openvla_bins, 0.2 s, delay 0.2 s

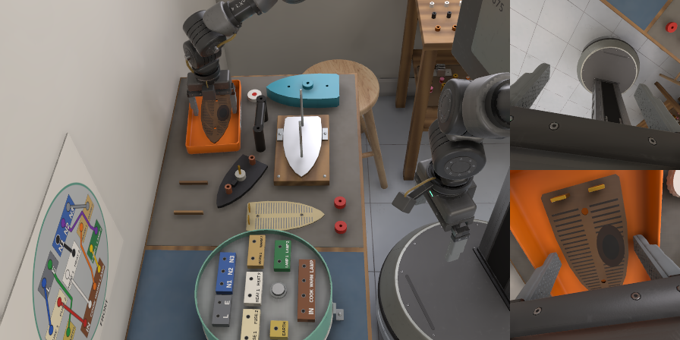R -109 -165 1613, 10 62 78, 100 -6 -8, 94. L 309 95 1012, 10 62 78, -27 -74 62, 110. Base. Camera 1930, -10 -62 -78

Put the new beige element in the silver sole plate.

132 122 97 126 114 110 219 128 128 128 128 128 128 255 128 128 128
